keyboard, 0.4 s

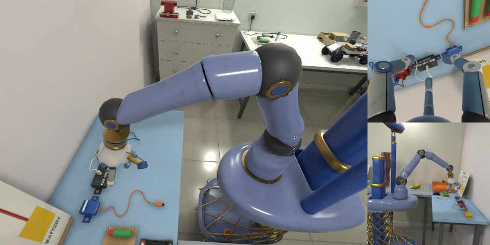R -195 520 274, -23 97 -3, -78 -21 -58, 64, tips 0 -40 146, 34 20 146, -35 20 146. Base. Camera 635, 4 72 69, 100 -6 0

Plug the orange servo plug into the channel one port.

> d53 f10 s26 k2 e15 l4
